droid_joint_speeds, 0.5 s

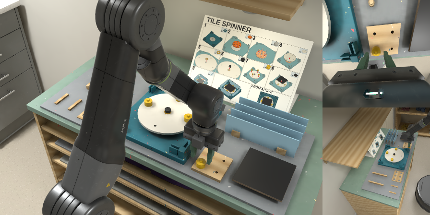R joints 6 36 102 0 42 -6, 465 -108 67, 0 0 -100, 0 -100 0, 44. Torso joints 494. Base. Camera -214 -396 888, 64 41 -65, 53 -85 -1

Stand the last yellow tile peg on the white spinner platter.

[0.00, 0.13, 0.02, 0.00, -0.15, 0.00, 0.60, 0.000, 0.000, 0.000, 0.000]
